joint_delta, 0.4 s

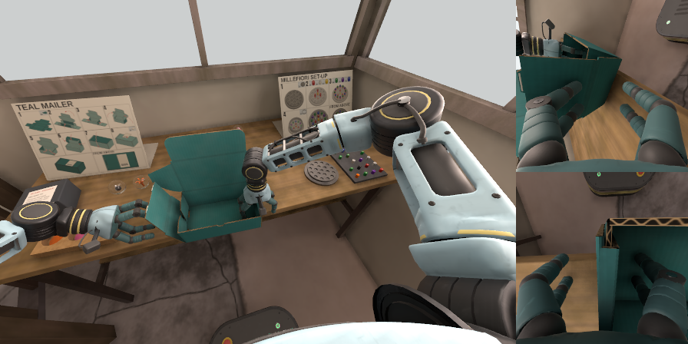R joints 106 26 -126 102 99 -60 -19, 444 -104 818, 0 -2 -100, 4 100 -2, 89, tips 19 -53 131, 19 53 131, -19 53 131, -19 -53 131. L joints 71 74 -92 96 148 -59 -83, 444 219 881, 3 -86 -51, -25 48 -84, 54, tips 18 36 131, 19 -35 131, -19 -35 131, -19 35 131. Torso joints 649. Base. Camera 128 -19 1350, 67 -18 -72, -26 -97 0

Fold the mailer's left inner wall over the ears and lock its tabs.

R494484494489497493508499t500500500i500500501m500498501r500500500 L514422529478439479433501t500500500i500499500m500500500r500500500 B500500500
